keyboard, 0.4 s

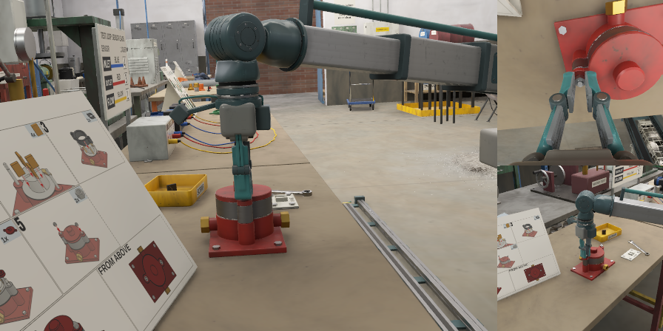R -19 202 837, 0 100 0, 7 0 100, 12. Base. Camera 302, -1 20 98, 100 5 0

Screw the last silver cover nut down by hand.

> s1 e34 x6
